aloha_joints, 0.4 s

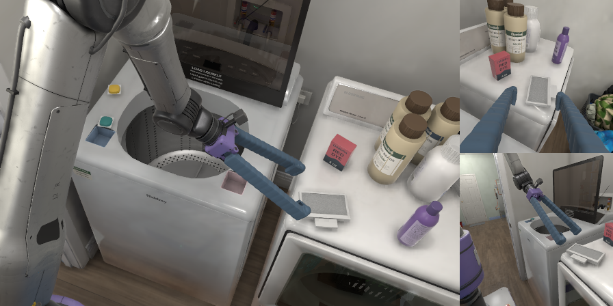R joints 18 28 133 -101 44 154, 543 -463 66, 12 -75 -65, -98 -19 3, 110. Torso joints 100. Camera -91 -329 985, 61 5 -79, 20 -98 9
[0.321, 0.495, 2.327, -1.765, 0.761, 2.685, 0.58, 0.100]

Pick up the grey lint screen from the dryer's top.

[0.370, 0.578, 2.350, -1.949, 0.816, 2.885, 0.58, 0.100]
